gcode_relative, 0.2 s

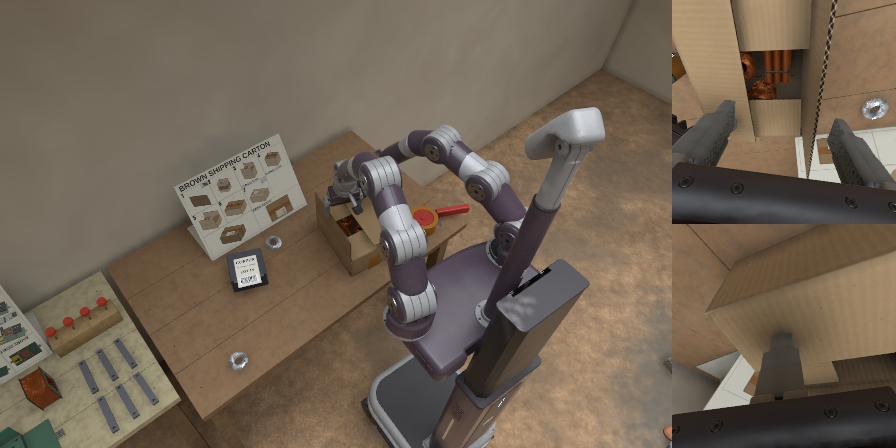R 589 -29 127, 25 31 -92, -94 32 -14, 0. L 520 83 220, 19 -6 -98, 30 96 0, 94. Base. Camera -360 692 1494, 52 -34 -78, -56 -83 -1

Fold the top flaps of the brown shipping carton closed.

T2 G91 G1 X-6.2 Y0.8 Z-18.7 A-0.6 B-0.8 C-2.1 S77.6
